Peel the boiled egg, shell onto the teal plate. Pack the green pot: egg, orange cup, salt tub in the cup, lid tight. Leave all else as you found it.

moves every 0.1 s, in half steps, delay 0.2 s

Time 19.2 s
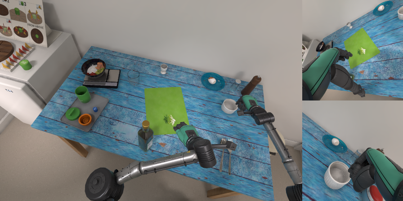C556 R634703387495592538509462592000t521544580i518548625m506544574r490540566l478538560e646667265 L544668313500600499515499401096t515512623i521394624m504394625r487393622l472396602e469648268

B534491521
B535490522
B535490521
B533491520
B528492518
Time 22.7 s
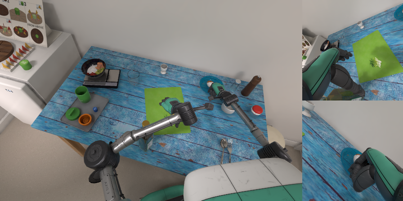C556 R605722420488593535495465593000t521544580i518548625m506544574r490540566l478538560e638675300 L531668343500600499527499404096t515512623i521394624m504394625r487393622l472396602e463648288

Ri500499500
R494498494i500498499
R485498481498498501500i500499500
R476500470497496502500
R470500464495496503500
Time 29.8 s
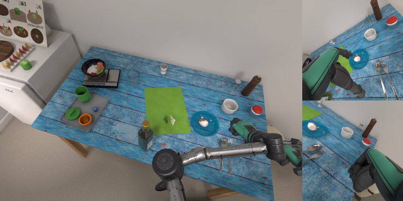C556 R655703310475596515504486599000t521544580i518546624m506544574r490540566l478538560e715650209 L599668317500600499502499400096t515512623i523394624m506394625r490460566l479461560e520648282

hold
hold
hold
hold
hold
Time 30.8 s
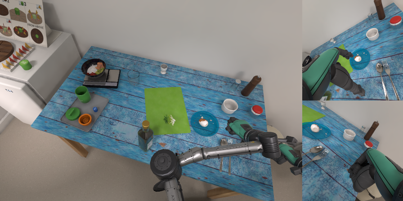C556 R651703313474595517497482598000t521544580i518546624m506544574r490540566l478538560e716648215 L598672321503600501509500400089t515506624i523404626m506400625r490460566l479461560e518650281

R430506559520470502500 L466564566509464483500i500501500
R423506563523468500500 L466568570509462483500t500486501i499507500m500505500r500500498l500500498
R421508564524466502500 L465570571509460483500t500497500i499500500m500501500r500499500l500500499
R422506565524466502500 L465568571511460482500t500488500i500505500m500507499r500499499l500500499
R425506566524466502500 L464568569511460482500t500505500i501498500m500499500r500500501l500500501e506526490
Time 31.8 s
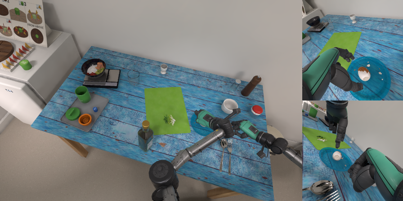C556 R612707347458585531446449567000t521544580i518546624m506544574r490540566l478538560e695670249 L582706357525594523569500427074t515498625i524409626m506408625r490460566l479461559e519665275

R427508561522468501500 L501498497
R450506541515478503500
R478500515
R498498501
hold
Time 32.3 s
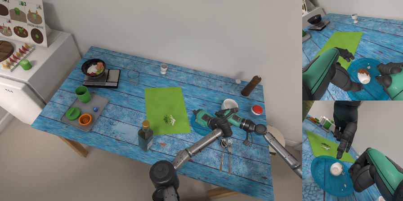C556 R597708360450580533434440545000t521544580i518546624m506544574r490540566l478538560e675678260 L582706357525594524569500428075t515498625i524409626m506408625r490460566l479461559e519665275

hold
hold
L508530502
R500500500 L516558504
L517562506
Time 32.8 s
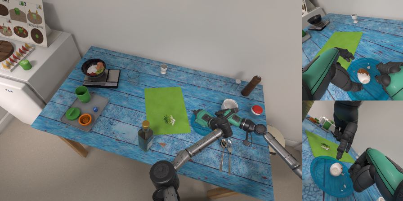C556 R597708360450580534434440545000t521544580i518546624m506544574r490540566l478538560e676678260 L582708357525594524569500428075t515498625i524409626m506408625r490460566l479461559e520665275

L514548508
L509534508
L506524506
L501514502
L502504499
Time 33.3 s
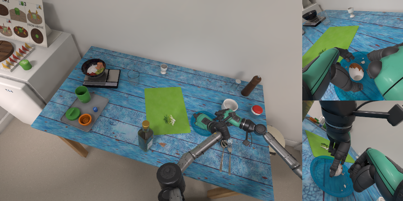C556 R598708360450580534434440545000t521544580i518546624m506544574r490540566l478538560e676678260 L586721359525594524569500427075t515498625i524409626m506408625r490460566l479461559e526669274

hold
hold
L500498500
hold
hold
L500498500
hold
L500498500
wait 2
Lt500497500i500504500m500505500
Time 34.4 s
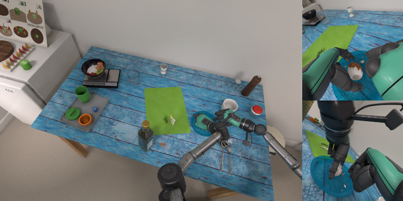C556 R598708360450580534434440545000t521544580i518546624m506544574r490540566l478538560e676678260 L586721359525594524569500428075t515498625i524409626m506408625r490460566l479461559e526669274

hold
Lt500497500i500504500m500505500
Lt500497500i500504500m500505500
Lt500497500i500504500m500505500
Lt500497500i500504500m500505500
Lt500497500i500504500m500505500
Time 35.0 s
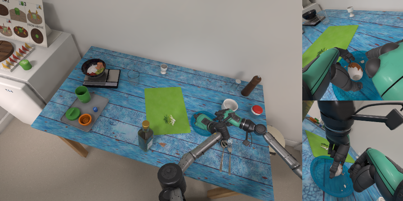C556 R598708360450580534434440545000t521544580i518546624m506544574r490540566l478538560e676678260 L586721359525594524569500428064t515494625i524414626m506415625r490460566l479461559e526669274

Lt500497500i500505500m500505500
Lt500497500i500505500m501505500
Lt500496500i500505500m501505500
Lt500496500i500505500m500505500
Lt500501500i500506500m500501500
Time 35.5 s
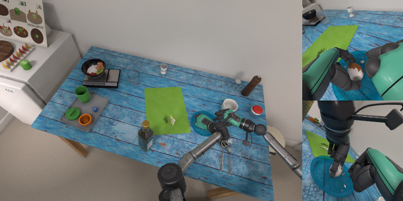C556 R598708360450580534434440545000t521544580i518546624m506544574r490540566l478538560e676678260 L586721359525594524569500428053t515490625i524421626m506422625r490460566l479461559e526669274

Li500506500
Lt500498500i500501500m500502500
Lt500491499i499501499m500504499r500500499l500500499
Lt501485499i499504499m500506499r500500497l500500497
Lt501483498i499506499m500507498l501500497
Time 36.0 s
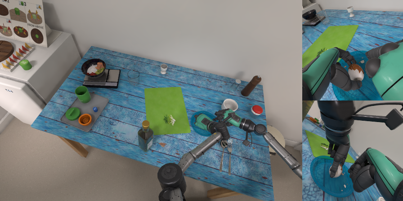C556 R598708360450580534434440545000t521544580i518546624m506544574r490540566l478538560e676678260 L586721359525594524569500428050t515490625i524426626m506425626r490460566l479461559e526669274

Lt501485499i499507499r500500497
R499498498 L500496500t500484498i499509499m500509498r500500497l501499498
R494494497 L500490500l501499498
R493492495 L500490500501510495500r500500497l500500498
L498496501505530485500t501484498r500500497l500500498e446500490
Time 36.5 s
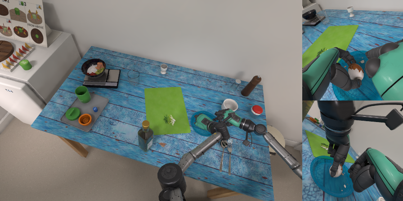C556 R597708360450580534434440545000t521544580i518546624m506544574r490540566l478538560e676678260 L586721359525594524569500428046t515488625i524427626m506426625r490460562l479460556e526669274

L497500499509544479500
L497500499511550475500r500499498l500499498
L500500500511552475500
L500502500509550476500
L502500499509548476500r499499499l500499499
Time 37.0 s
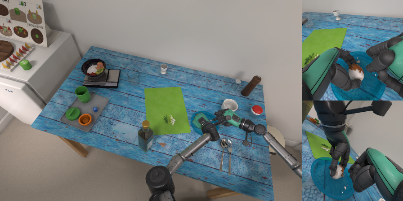C556 R596707359450580534434440545000t521544580i518546624m506544574r490540566l478538560e676678260 L587720359546587518541496409046t515487624i524427626m506426625r490460558l479459552e511670269

L500502500509546476500
R500500500 L499500503509538479500
L498502504506522487500r500499499
L497506502e503504498
L500506500
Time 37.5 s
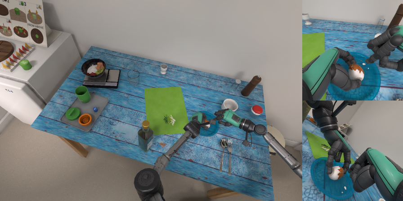C556 R596707359450580534434440545000t521544580i518546624m506544574r490540566l478538560e676678260 L588720359566575501503499400046t515487624i524427626m506426625r490459557l478458551e505666269

hold
hold
hold
hold
hold
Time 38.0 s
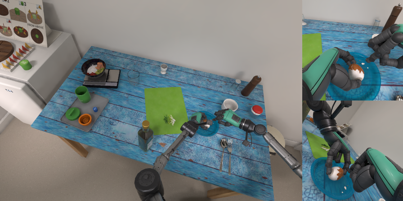C556 R596707359450580534434440545000t521544580i518546624m506544574r490540566l478538560e676678260 L588721359567574501501500400046t515487624i524427626m506426625r490458556l478458551e505667268

L499502498
hold
hold
R483502491
R468506481
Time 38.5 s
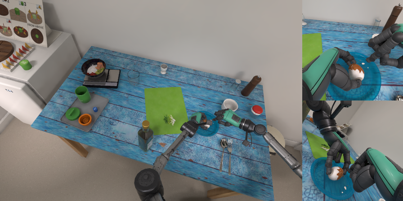C556 R596707359450580534434440545000t521544580i518546624m506544574r490540566l478538560e676678260 L588721359567574501501500400046t516487625i524427626m506426625r490458556l478458551e505667268

R460508475
R462508478
R476516491
R491524501e488506503
R498522504
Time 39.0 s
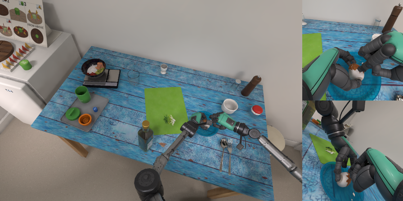C556 R588710355450580534434440545000t521544580i518546624m506544574r490540566l478538560e674679259 L588721358567574501501500400046t516487625i524427626m506426625r490458556l478458551e505667268

R502512503
R501506506
R502504511
R502504515
R503504517i499505502
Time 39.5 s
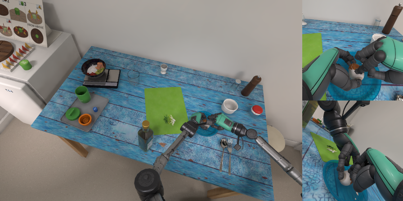C556 R588712356450580534434439545000t521544580i518545623m506544574r490540566l478538560e672680260 L588721358567574501501500400045t517486624i524426626m506425626r490458556l478458551e505667268

R502506515i499503501
R503506512i499504501 Lt498486498i499509498m500509497r500499499
Ri500502500
R501500502
R504488502i499502501
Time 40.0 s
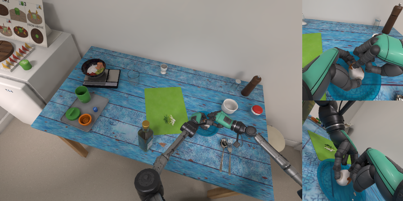C556 R588713359450580534435439545000t521544580i517549625m506544574r490540566l478538560e669680261 L588721358567574501501500400045t516487624i524427626m506426625r490457556l478458551e505667268

R509476504i499503501
R519474501i500501500
R531482498i500498500
R537488497
R536492498
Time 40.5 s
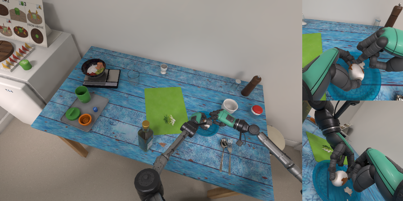C556 R592708360450580534434440545000t521544580i517549625m506544574r490540566l478538560e673678261 L588721358567574501501500400045t515487624i524427625m506426625r490457556l478458551e505667268

R521496500
R507498500
R500498500
hold
R500502496
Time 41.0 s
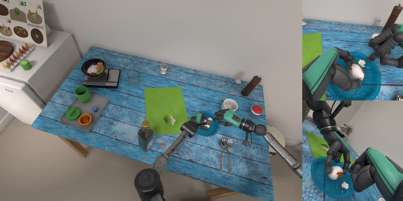C556 R597707359450580534434440545000t521544580i517547624m506544574r490540566l478538560e676678260 L588721359567574501501500400045t515487624i524427625m506426625r490457556l478458551e505667268

R497510483
R494522466
R492526458
R491526461e517508477
R490522478
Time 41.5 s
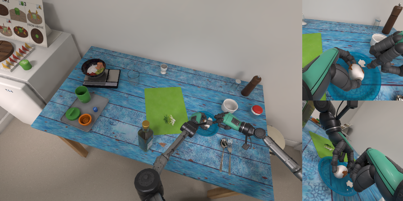C556 R596711353450580534434440545000t521544580i517547624m506544574r490540566l478538560e678680255 L588721358567574501501500400045t515487624i524427625m506426625r490457556l478458551e505667268

R487518498
R488510507
R493504508
R500498512
R504494514
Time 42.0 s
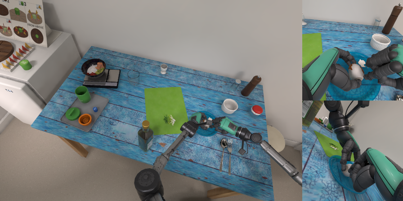C556 R593715352450580534434440545000t521544580i517547624m506544574r490540566l478538560e677681255 L588721359567574501501500400045t515487624i524427625m506426625r490457556l478458551e505667268

R503494517
R499496519
R497498518
R496498516i499504501
R496502509i499504501
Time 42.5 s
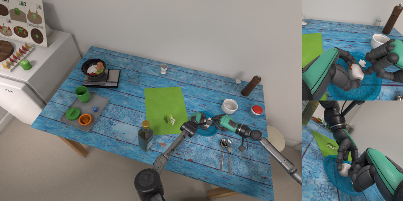C556 R594713356450580534434440545000t521544580i518544623m506544574r490540566l478538560e674680258 L587721359567574501502500400045t515487624i524427625m506425625r490457556l478458551e505667268

R500500504i499507502
R507490500i499508503 Lt501485499
R513480502i499509503
R517470509i499503501
R513466515i500499500
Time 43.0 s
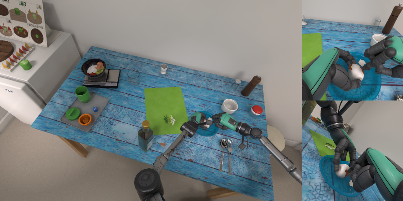C556 R595712357450580534434440545000t521544580i517549625m506544574r490540566l478538560e675680258 L588721359567574501501500400046t515487624i524427625m507426625r490457556l478458551e505667268

R509476511
R503492505
Ri500499500
R500500500
R501502497
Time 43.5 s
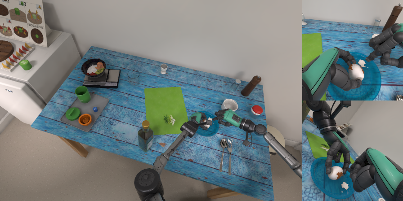C556 R597707359450580534434440545000t521544580i517548625m506544574r490540566l478538560e676678260 L588721359567574501501500400046t515487625i524427625m507426625r490457556l478458551e505667268

R501516486
R503530473
R504538467
R503536468
R494528482e501508490
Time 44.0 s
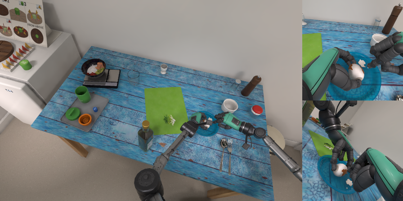C556 R597712355450580534434440545000t521544580i517547624m506544574r490540566l478538560e677680256 L588721358567574501501500400046t515487625i524427625m507426625r490457556l478458551e505667268

R487516498
R487508505
R490504506
R497500511
R502498515
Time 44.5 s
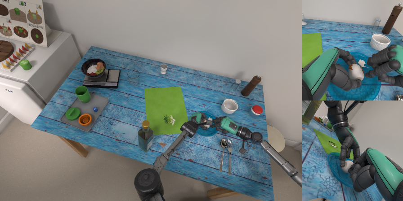C556 R595717353450580534434440545000t521544580i517546624m506544574r490540566l478538560e676682255 L588721358567574501501500400046t516487625i524427625m506426625r490457556l478458551e505667268

R501498518
R498500517i499503501
R497500515i499504501
R495500515
Ri499505502
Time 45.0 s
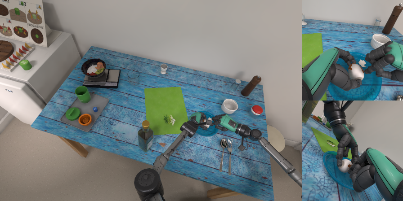C556 R596717357450580534434440545000t521544580i518544623m506544574r490540566l478538560e673681258 L587721359567574501501500400045t516487625i524427625m506426625r490457556l478458551e505667268

R498498504i499507502
R507492500i499507502
R514482501i499505502
R511460503i499505502
R502442503i500501500
